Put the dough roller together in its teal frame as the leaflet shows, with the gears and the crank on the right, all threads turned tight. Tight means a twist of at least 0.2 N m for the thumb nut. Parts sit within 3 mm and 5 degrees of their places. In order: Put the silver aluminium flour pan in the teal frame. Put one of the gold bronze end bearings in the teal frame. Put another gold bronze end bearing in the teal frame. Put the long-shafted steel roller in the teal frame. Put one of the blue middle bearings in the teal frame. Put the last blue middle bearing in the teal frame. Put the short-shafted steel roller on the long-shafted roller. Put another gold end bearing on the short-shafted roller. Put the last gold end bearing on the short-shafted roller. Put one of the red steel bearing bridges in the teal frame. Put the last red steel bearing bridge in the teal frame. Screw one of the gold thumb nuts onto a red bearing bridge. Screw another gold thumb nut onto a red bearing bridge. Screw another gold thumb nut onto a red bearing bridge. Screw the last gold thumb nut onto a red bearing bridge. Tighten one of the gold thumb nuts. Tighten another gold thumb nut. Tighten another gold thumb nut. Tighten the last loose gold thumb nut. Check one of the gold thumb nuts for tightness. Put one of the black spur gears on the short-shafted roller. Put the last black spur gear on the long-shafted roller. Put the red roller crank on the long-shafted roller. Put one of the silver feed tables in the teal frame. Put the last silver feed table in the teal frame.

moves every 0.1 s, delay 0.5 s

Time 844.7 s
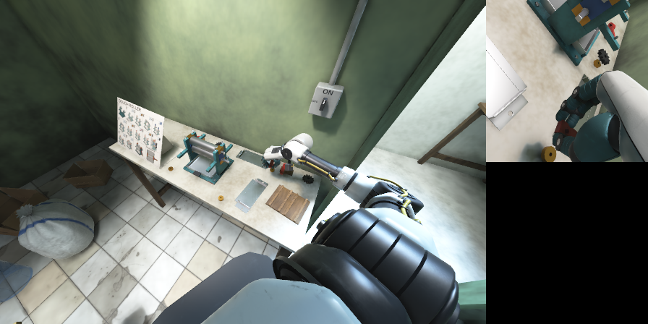C548 R532652385508598519407501536012t515535624i522561625m506561625r490543556l478542551e591597300 E466547

R449474503501500499500
R449474504500504500500
R449473506498508502500
R450474507497511504500
R453476507496513504500
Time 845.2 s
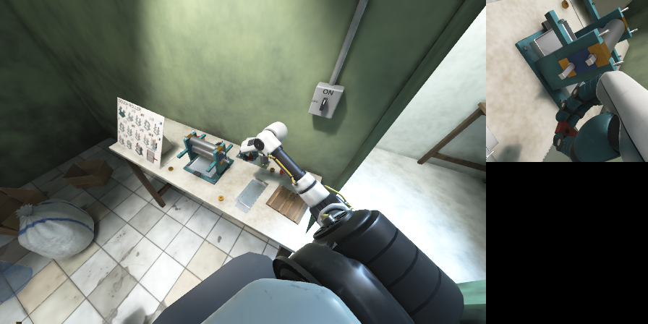C548 R506639385509597524404503526012t514535624i522561625m506562625r490543556l478542551e563616305 E466547

R459482507496512504500
R472495505498509503500
R484507503499505501500
R494508500500502500500
hold
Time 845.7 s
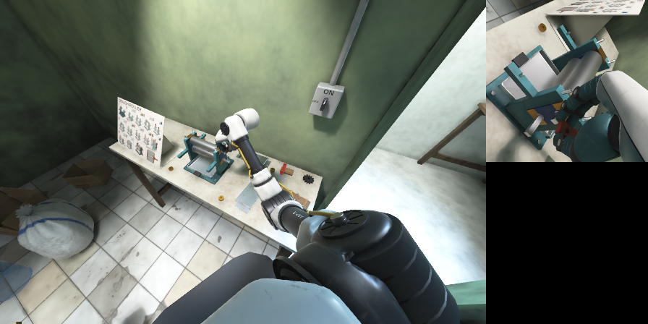C548 R480627388509597521406501535012t514535624i522561625m506562625r490543556l478542551e526618309 E466547

hold
hold
hold
hold
hold
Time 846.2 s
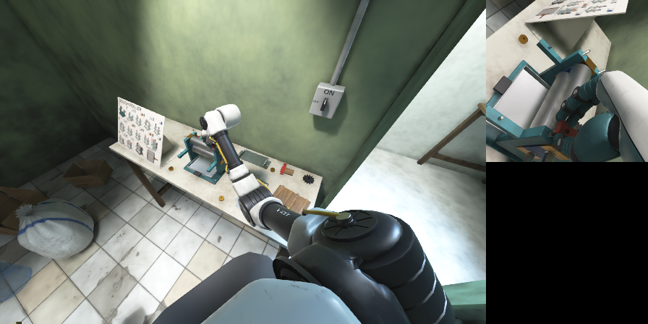C548 R467626390508598515412500547012t514535624i522561625m506562625r490543556l478542551e512614309 E466547

hold
R501498498t503529487m499483491
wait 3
R500499498501501500500
R500501497503501500500
R499503496504500499500
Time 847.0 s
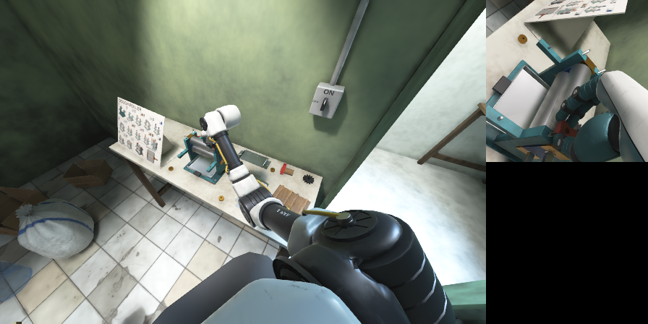C548 R467626390508598516412500547012t514535624i522561625m505561625r490543556l478542551e512614309 E466547

R499502497
R499501499501500500500
R500502499
R500503499
R500503499
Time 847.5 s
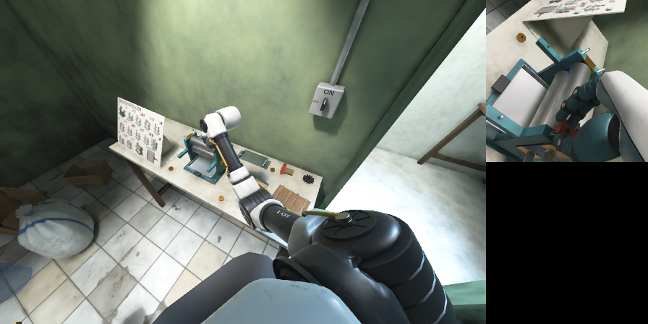C548 R467627390508598518412499548012t514534624i522561625m505561625r490543556l478542551e512615308 E466547

R499503499
R499503498
R500503498
R500503498
R500502498
